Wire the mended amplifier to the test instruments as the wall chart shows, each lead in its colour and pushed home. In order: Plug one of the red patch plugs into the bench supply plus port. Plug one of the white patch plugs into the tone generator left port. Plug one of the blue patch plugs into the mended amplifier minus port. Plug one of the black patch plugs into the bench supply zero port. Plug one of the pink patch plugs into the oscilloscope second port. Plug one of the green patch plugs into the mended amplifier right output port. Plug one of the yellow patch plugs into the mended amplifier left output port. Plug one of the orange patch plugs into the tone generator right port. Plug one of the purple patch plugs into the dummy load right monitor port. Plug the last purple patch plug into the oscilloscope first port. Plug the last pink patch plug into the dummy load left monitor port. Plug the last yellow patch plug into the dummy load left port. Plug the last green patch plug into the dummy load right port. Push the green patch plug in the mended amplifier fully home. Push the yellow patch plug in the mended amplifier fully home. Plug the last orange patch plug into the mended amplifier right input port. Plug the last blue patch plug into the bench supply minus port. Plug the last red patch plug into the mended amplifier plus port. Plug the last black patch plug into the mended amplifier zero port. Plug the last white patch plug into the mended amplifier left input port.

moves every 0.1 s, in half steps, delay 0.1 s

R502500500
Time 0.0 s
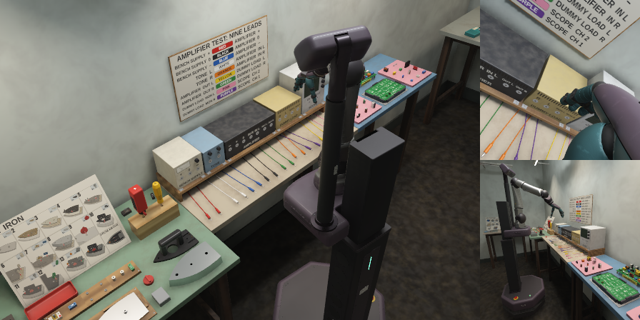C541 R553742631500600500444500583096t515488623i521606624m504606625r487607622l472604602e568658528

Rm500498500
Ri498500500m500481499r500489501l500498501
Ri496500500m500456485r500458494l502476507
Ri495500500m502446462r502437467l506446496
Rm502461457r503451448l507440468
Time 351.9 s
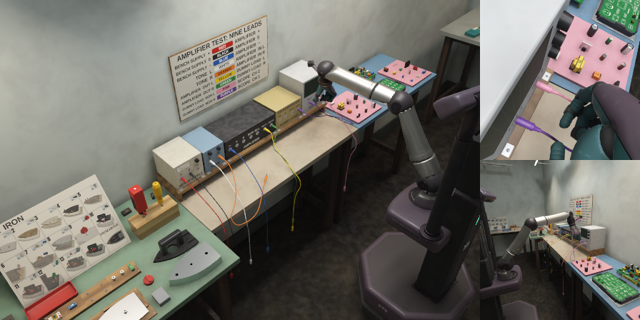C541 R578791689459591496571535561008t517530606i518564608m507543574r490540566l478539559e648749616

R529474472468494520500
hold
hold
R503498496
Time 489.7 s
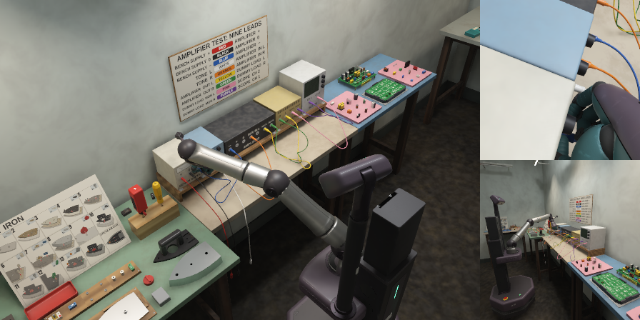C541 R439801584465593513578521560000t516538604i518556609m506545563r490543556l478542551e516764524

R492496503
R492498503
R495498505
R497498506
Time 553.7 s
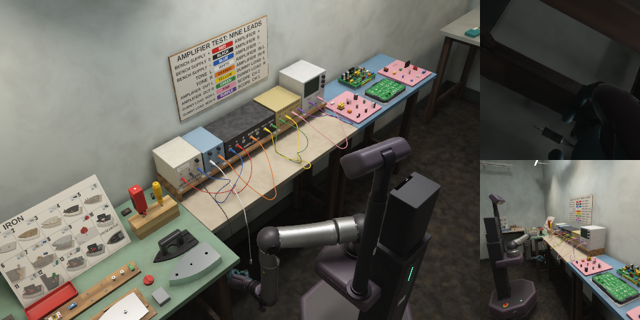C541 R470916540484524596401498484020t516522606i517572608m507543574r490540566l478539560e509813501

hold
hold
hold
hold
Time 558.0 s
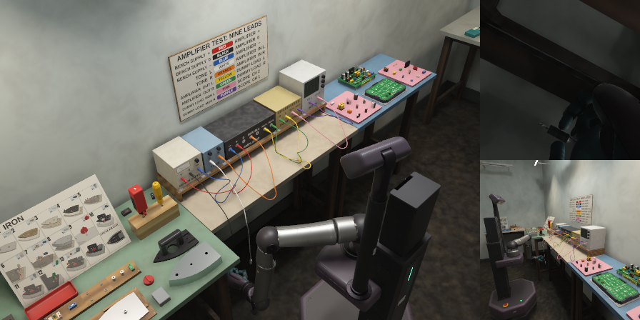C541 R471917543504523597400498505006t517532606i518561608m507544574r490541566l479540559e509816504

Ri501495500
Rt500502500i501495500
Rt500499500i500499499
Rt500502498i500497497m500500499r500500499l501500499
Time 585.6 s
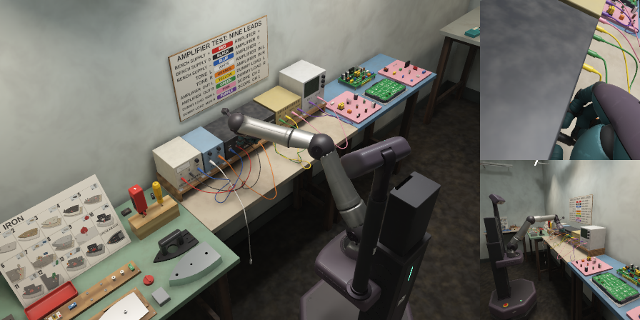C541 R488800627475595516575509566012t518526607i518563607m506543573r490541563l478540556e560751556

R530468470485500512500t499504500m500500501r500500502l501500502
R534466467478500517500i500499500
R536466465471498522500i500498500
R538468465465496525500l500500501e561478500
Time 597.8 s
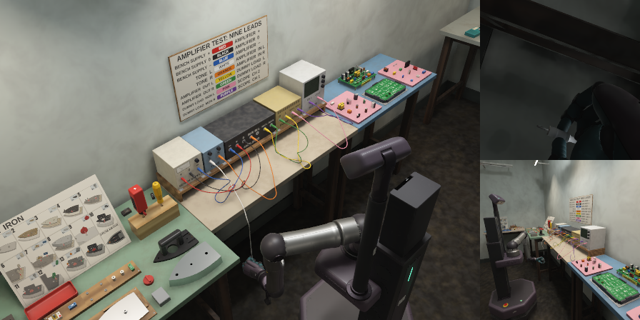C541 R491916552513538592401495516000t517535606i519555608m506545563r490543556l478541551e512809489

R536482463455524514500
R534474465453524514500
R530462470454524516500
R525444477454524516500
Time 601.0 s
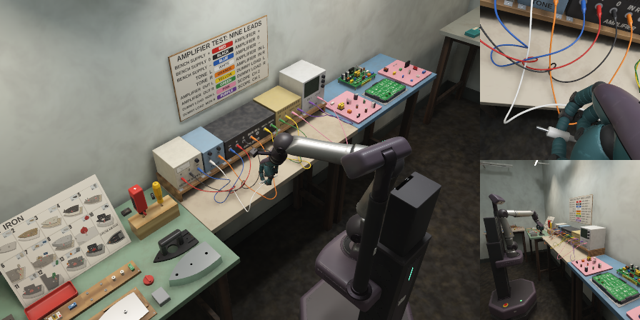C541 R508790553488594467474530592000t517535606i520555608m506545563r490543556l478541551e605732509

R529472583488552502500
R530482589490552501500
R530486591490552501500
R532488591490552501500
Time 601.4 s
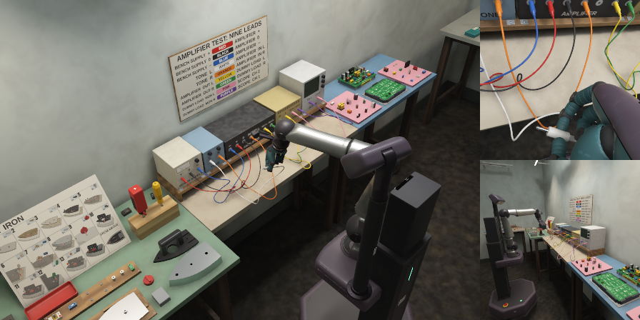C541 R511785565478591465500536593000t517535606i520555608m506545563r490543556l478541551e602732510

R532488591492552501500
R530490591492552501500
R528492591494550501500
R524498594498548500500
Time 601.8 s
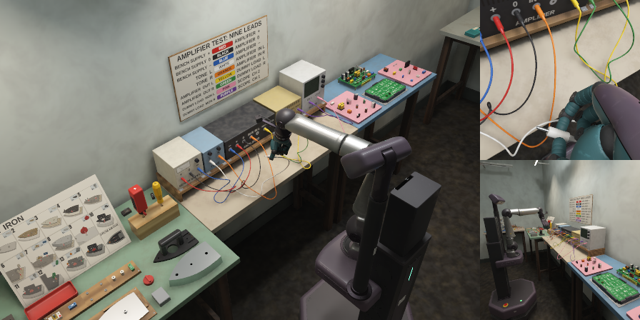C541 R515783580468589468525540588000t517535606i520555608m506545563r490543556l478541551e596731513

R520508594504546499500
R513520597512544500500
R505532598520540499500
R499542601528538496500
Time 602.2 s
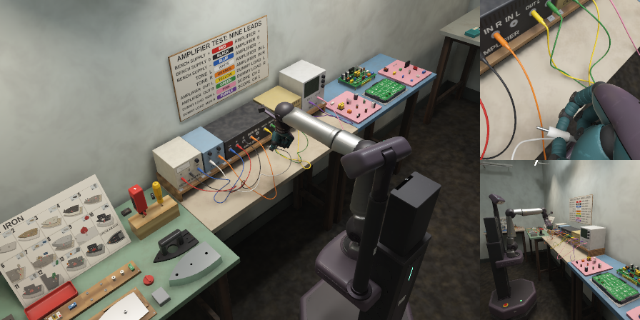C541 R518785597461590481548537579000t517535606i520555608m506545563r490543556l478541551e589732520

R495546603532536496500
R491550604534536496500
R491552604536534495500
R489554604536534495500
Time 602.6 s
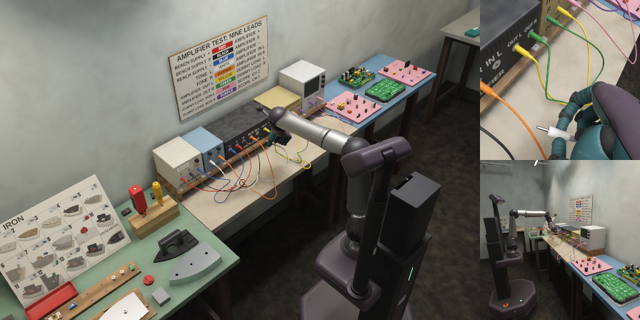C541 R517792612461592501562525574000t517535606i520555608m506545563r490543556l478541551e583733524

R490550596534532496500
R493536569526524497500
hold
R502506514
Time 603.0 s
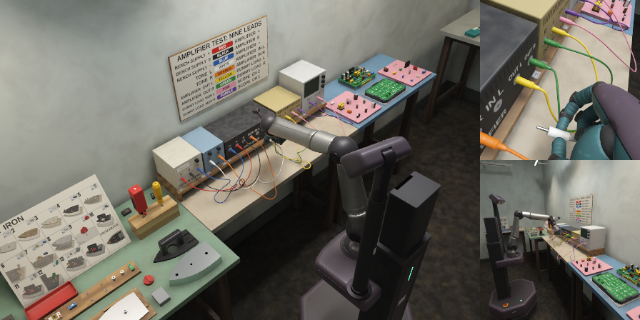C541 R515800628466591523574511566000t517535606i520555608m506545563r490543556l478541551e573736531

hold
hold
hold
R488504516493508495500t501507497i500492496
R474508532489516491500t501508496i500491495
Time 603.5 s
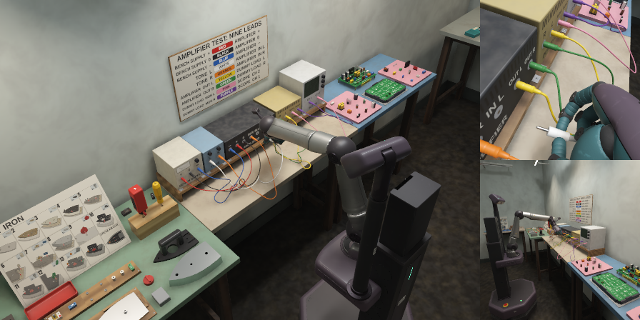C541 R515800628466591525575510565000t517535606i520555608m506545563r490543556l478541551e573736531

R462512547484524488500
R458512548482524488500r499500500
R470508536487518492500
R484504518491510495500
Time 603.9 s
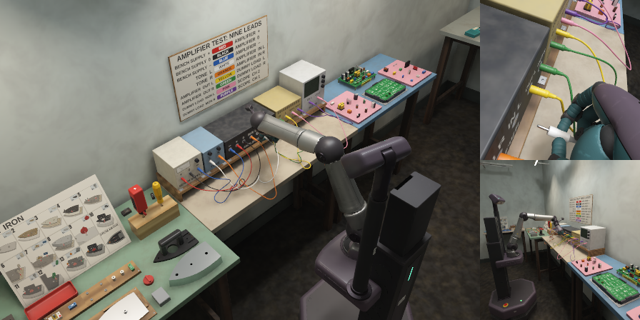C541 R510802634473594521582510557000t517535606i519555608m506545563r490543556l478541551e562742540

R495502507
hold
hold
hold
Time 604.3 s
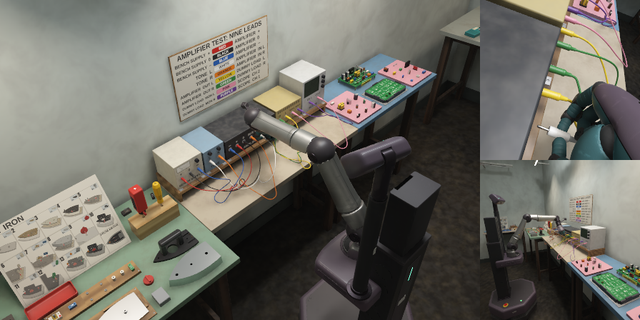C541 R508802636476595519584511553000t517535606i519555608m506545563r490543556l478541551e558746544

R494498503
R489498506
R487496510
R489496511
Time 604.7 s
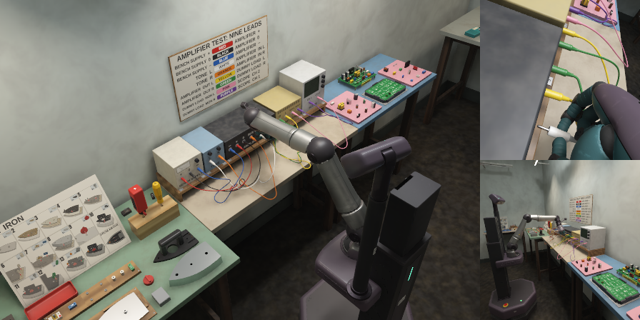C541 R507802637476595519584511553000t517535605i519555608m506545563r490543556l478541551e557747545

hold
hold
hold
hold
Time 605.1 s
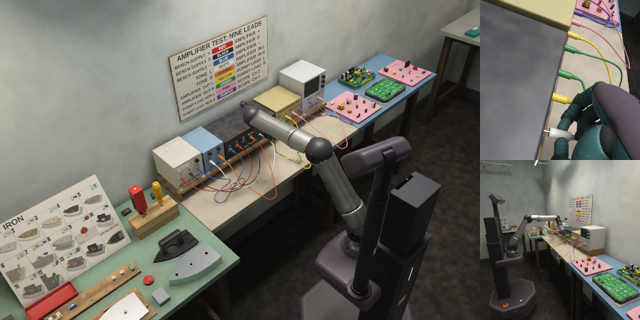C541 R507802638476595519584511553000t515536605i519555608m506545563r490543556l478541551e556748546

R496500499
hold
Rt504508497i502489494
R498498500499500506500t504509496i502488493
R496498502497502510500
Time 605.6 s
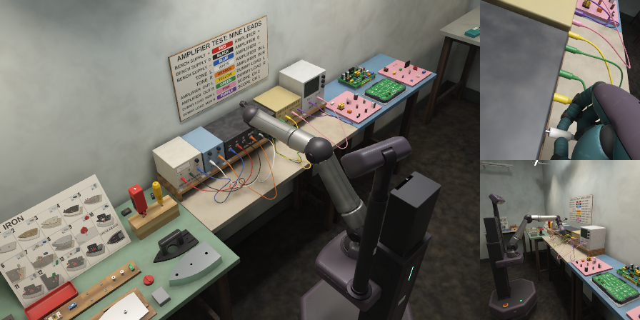C541 R506802639476595519584511553000t516536605i520555608m506545563r490543556l478541551e556748546

R497496504498500512500i500488492
R495498507
hold
hold
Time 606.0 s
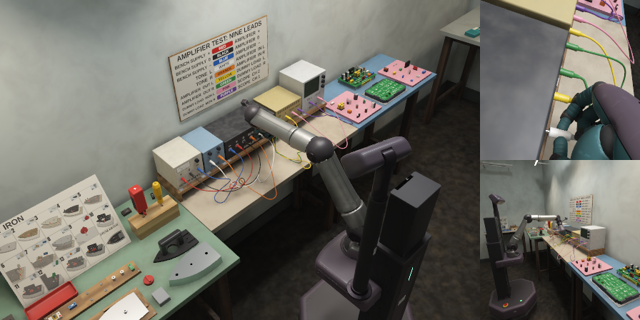C541 R506802639471594517584516552000t516536605i519555608m506545563r490543556l478541551e557747546

R500498502500500500500
R500498500
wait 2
R498498502t504515493i504484489
R496498502t505518490i505481486
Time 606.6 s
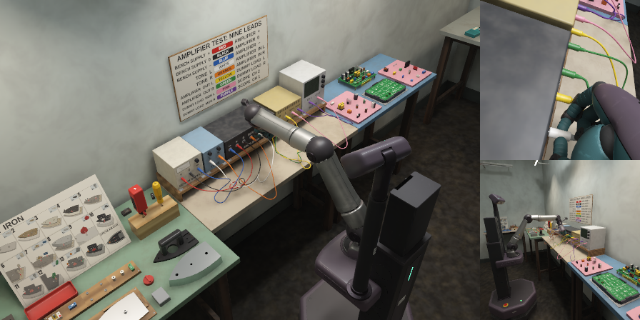C541 R505802639471594517584516552000t516536605i519555608m506545563r490543556l478541551e557747547

R493498505t505519490i505480486
R489498507
R485498510i505480485
R483498512
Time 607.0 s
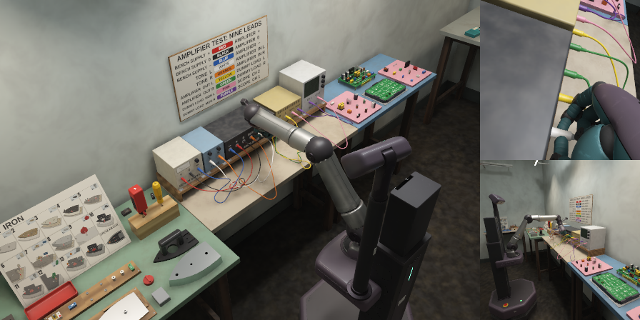C541 R505802639471594517584516552000t516537605i519555608m506545563r490543556l478541551e556748547

R486498514
hold
R489498507
R489498506
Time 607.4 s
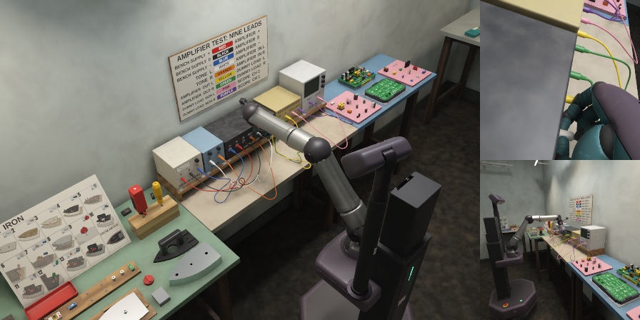C541 R504801641471594517584516552000t515538604i519555608m506545563r490543556l478541551e555750549

R487500506
R487500508t506517490
R489502509
R491502509
hold
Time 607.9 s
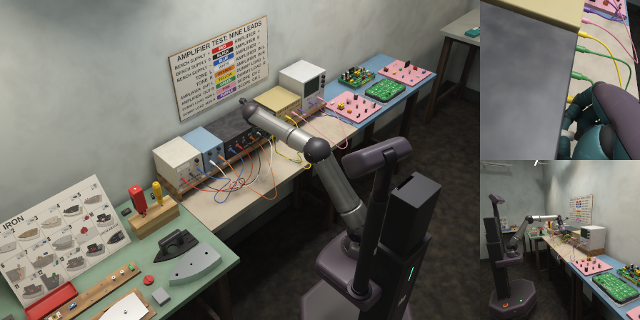C541 R503801641471594517584517551000t514538604i519556608m506545563r490543556l478541551e555750549

hold
R493500509
R491498509
R489498509
R485498508
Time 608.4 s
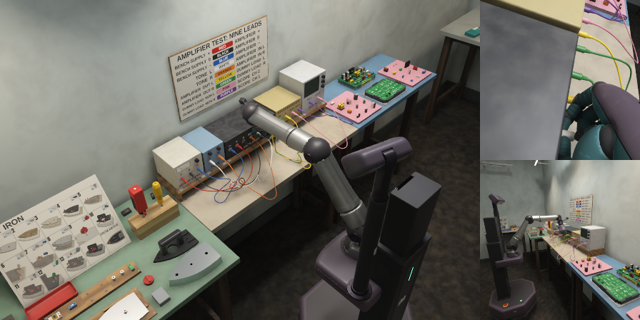C541 R503801641471594517584517551000t513538604i519556609m506545563r490543556l478541551e554750549

hold
R487500506
R489502507
R493502509
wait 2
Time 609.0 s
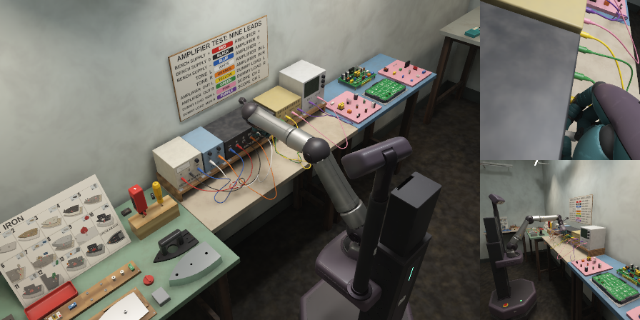C541 R503801641471594517584517552000t513539603i518556609m506545563r490543556l478541551e554751550

R499502506
R502502504
hold
Rt505513494i504484490
Rt501505498i501494497
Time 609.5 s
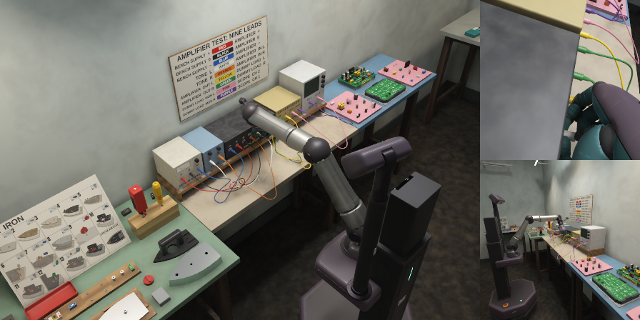C541 R503801641471594518584517552000t514538604i519556609m506545563r490543556l478541551e555750549

Rt500499500i500501500
R501502504t500497501i500503499
Rt500495501i499504499
Rt502492502i499508499m500499505r500498504l500500503
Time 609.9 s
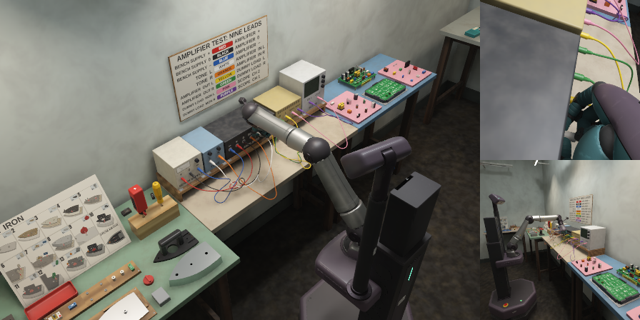C541 R503801642471594518584516552000t513537604i518558609m506545563r490543556l478541551e555750549

Rt504490503i499508499m500498507r500499504l500499503
Rt506489504i499508500m500498508r500500505l501498506
R504506499t505490503i499507500m500500503r500499505
R509500493t505491503i499507501m500500502r500500503l500500503
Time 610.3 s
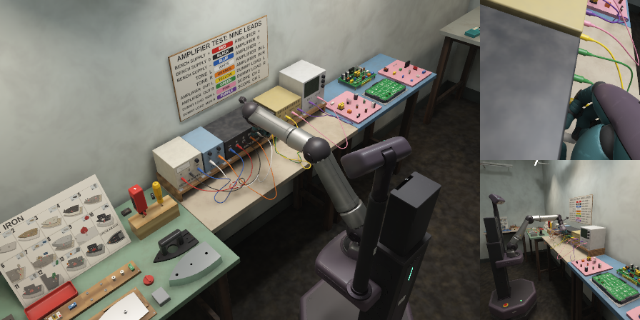C541 R503800642470594518584517552006t516531605i518561606m506543571r490542561l478540556e555750549

R516492484498498500500t504491502i499507502m500500502r500500502l500500502
R525482477494496503500i499506502m500500502r500500502
R532472470489490507500t502497500i499505502m500501503
R538466465483484512500t498505500i499502502l501500501
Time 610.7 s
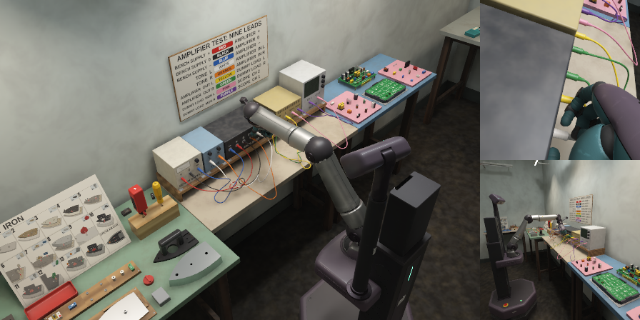C541 R505799638469594515582518554019t521522607i517568608m506543573r490541565l478539559e558747547

R538464463478478517500t497508499i500498501r500499501
R537466461472476520500t498508498i501495499
R537466461467478522500t499504498
R537466459463482525500
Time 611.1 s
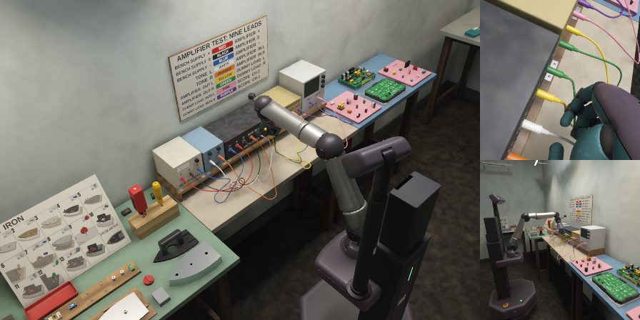C541 R510794633461592501574531559010t518530606i518565608m506544574r490540566l479539560e565743545

R535466461463486525500i500499500
R526474470472490518500i500499500
Rt500500501
hold
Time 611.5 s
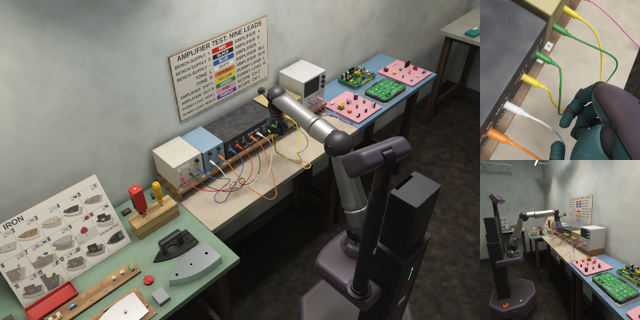C541 R515789626451585481565550557008t518530605i518564608m506544574r490540566l479539560e573740545

hold
hold
hold
hold
R524482471509502495500t499494500i499506500
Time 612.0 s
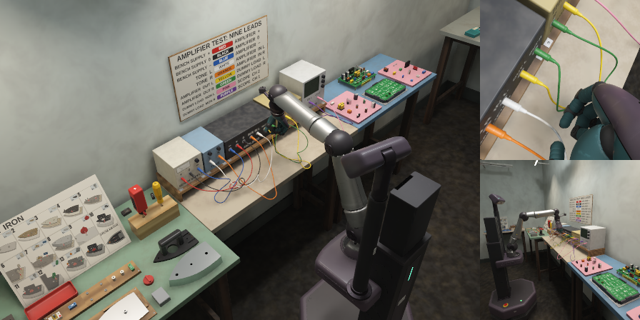C541 R515789626451585480565551557008t518530606i518564608m506544574r490540566l479539560e573740545

R549464441519502488500t497482505i497518504
R567448413528502482500t497482510i498518509
R576444403530502480500t498486509i499512508
R578444401531504478500i500506505
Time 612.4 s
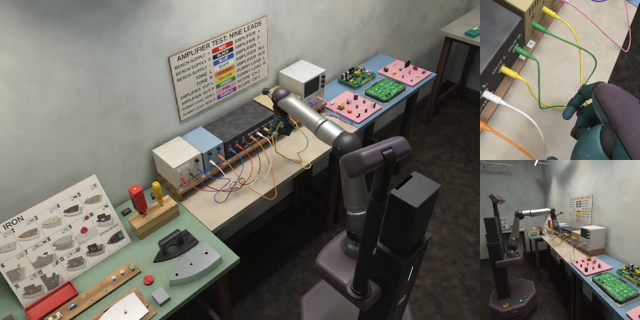C541 R523783616457590490568539561036t515512615i515583616m506544575r490540566l479539560e581734531

R580446403529504478500t500497502
R580444401531504478500
R575448408529504478500
R555462430522502483500
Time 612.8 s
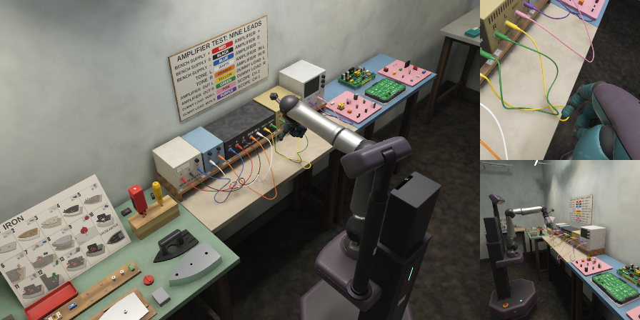C541 R534776603466594505573523564041t515509617i515585618m506544575r490540566l479539560e591731518

hold
hold
hold
R502498498
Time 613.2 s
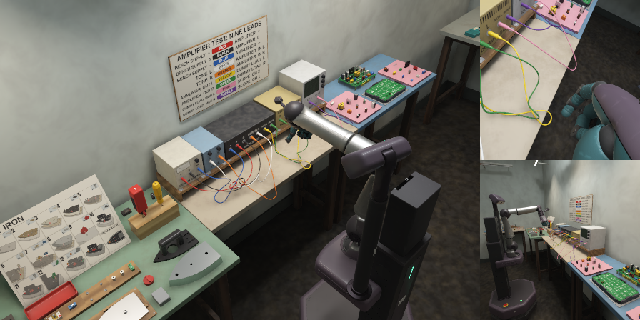C541 R540772597472595512574514565041t515509617i515585618m506544575r490540566l479539560e599731511

hold
R502498500
hold
hold
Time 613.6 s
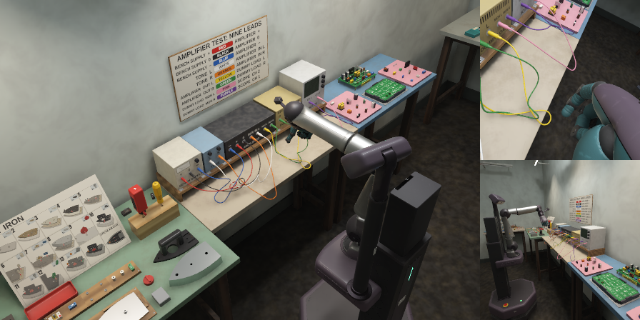C541 R540772597472595512574514565041t515509617i515585618m506544575r490540566l479539560e600731510

hold
hold
hold
hold
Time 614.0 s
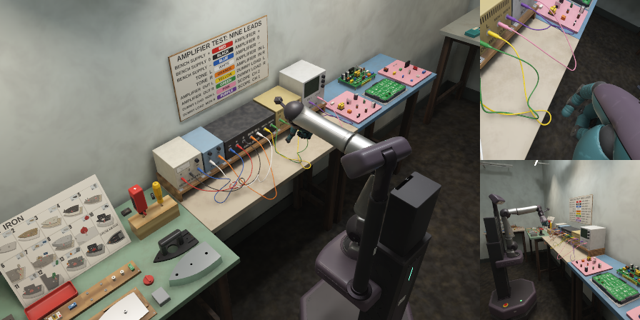C541 R540772597472595512574514565041t515509617i515585618m506544575r490540566l479539560e599731510

done
